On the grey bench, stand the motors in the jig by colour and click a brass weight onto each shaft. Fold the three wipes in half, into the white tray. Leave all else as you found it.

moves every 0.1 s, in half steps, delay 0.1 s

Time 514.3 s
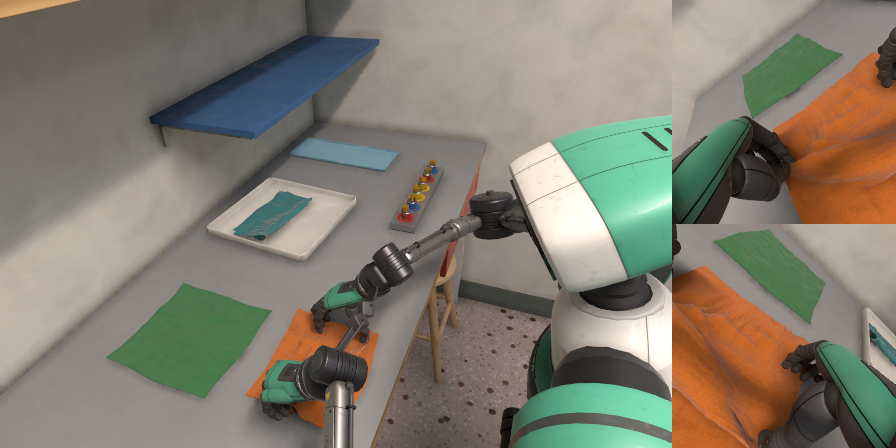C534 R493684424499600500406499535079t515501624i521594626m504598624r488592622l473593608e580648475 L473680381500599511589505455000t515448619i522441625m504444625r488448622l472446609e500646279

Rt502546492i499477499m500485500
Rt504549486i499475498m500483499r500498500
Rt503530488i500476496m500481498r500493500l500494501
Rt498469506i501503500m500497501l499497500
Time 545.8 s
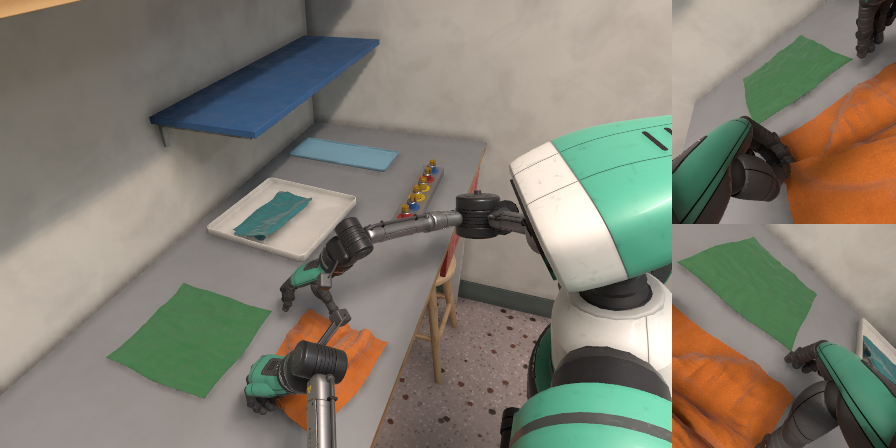C534 R478675432503600499407503536096t515488623i521606624m504607625r487607622l472604602e571645471 L467680383501599511589505455000t515448619i522441625m504444625r488448622l472446609e499647283

R504496498
hold
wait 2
L498498500
L494498502 B497500500
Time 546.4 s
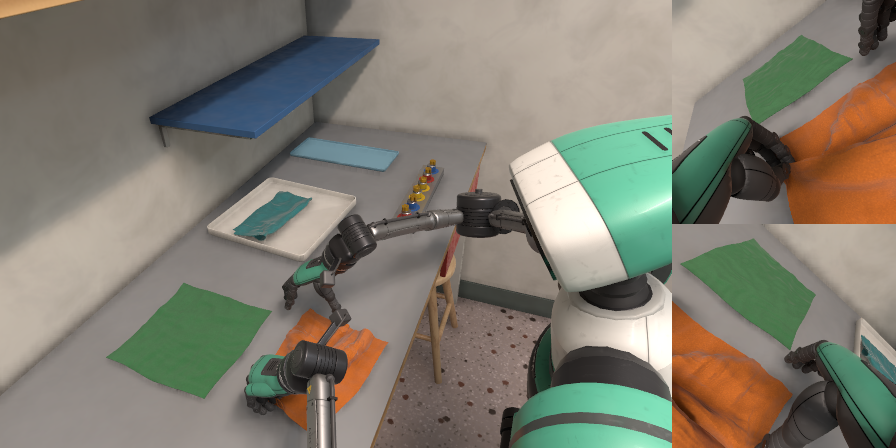C534 R479674432503600499407503536096t515488623i521606624m504607625r487607622l472604602e571645472 L466680383501599511589505455000t515448619i522441625m504444625r488448622l472446609e499647283

L488498505 B494500500
L486498507 B491500500
L483496509 B489500500
L477500510 B487500500
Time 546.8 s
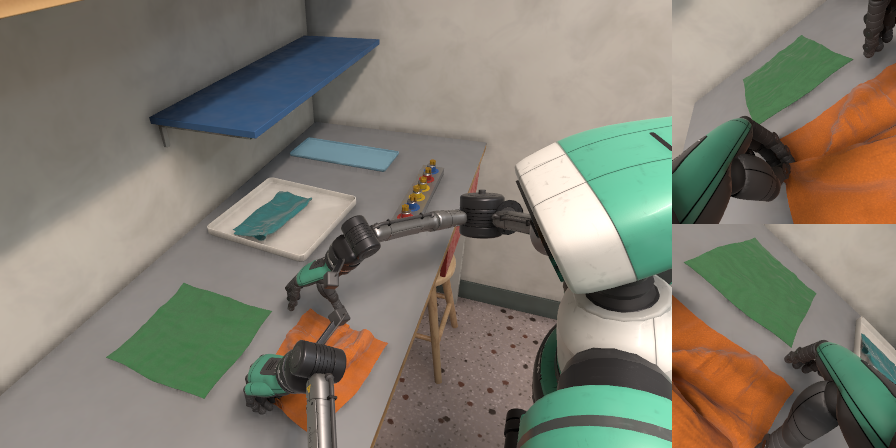C534 R482674431503600499407503536096t515488623i521606624m504607625r487607622l472604602e574645470 L466680384501599511589504455000t515448619i522441625m504444625r488448622l472446609e501647283

L473500512 B485500500
L473500512 B485500500
L473498512 B484500500
L473498512 B485500500
